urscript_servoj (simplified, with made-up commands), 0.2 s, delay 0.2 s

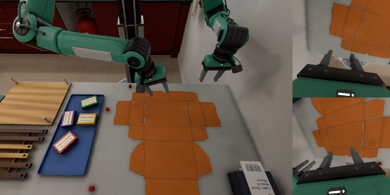R joints 52 11 -78 88 -122 69 -104, 520 123 174, 2 38 -92, -7 -92 -38, 60. L joints 1 35 -7 112 37 -105 17, 444 372 156, -1 -2 -100, -3 -100 2, 60. Torso joints 855. Base. Camera 868 48 619, -58 4 -81, 6 100 0
right: servoj([0.9034, 0.1916, -1.3660, 1.5307, -2.1265, 1.2082, -1.8191])
right: rq_move(116)
left: servoj([0.0183, 0.6108, -0.1244, 1.9559, 0.6484, -1.8343, 0.2992])
left: rq_move(117)
set_torso([0.855])
set_base([0.000, 0.000, 0.0000])

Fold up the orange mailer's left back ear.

right: servoj([0.8774, 0.1884, -1.3627, 1.5080, -2.1398, 1.1469, -1.8359])
left: servoj([0.3037, 0.5225, -0.2539, 1.6507, 0.6227, -1.8010, 0.2136])
set_base([0.000, 0.000, -0.0003])
